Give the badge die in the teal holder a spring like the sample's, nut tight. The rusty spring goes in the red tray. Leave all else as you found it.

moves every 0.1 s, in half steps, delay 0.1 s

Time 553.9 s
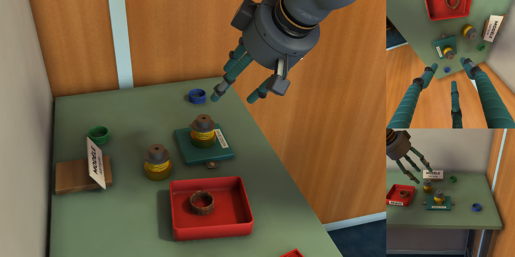C536 R518595413467582546425507434070e572483375

hold
hold
hold
hold
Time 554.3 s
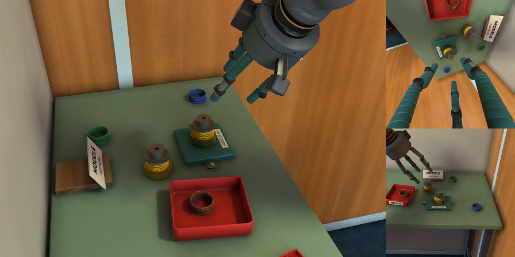C536 R518595413467582546425507434070e572483375

done
